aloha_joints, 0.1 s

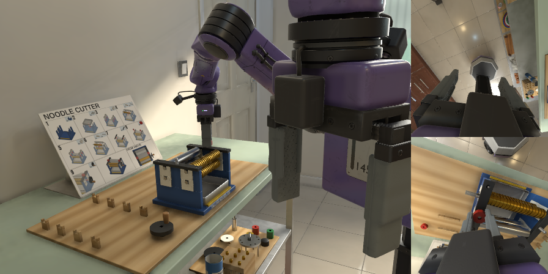R joints 129 -1 -86 122 81 -81 121, 198 -574 162, 1 0 -100, 51 86 0, 27. L joints 151 32 51 97 -8 -107 80, 462 158 317, 0 0 -100, 0 -100 0, 94. Torso joints 743. Base. Camera 673 350 456, -44 -86 -26, -89 46 -4
[2.631, 0.567, 0.889, 1.685, -0.145, -1.870, 1.390, 1.00, 2.245, -0.013, -1.503, 2.125, 1.406, -1.415, 2.107, 0.29, 0.743, 0.000, 0.000, 0.000]

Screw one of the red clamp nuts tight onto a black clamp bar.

[2.635, 0.567, 0.889, 1.687, -0.142, -1.872, 1.392, 1.00, 2.221, -0.007, -1.517, 2.129, 1.437, -1.441, 2.647, 0.00, 0.743, 0.000, 0.000, 0.000]
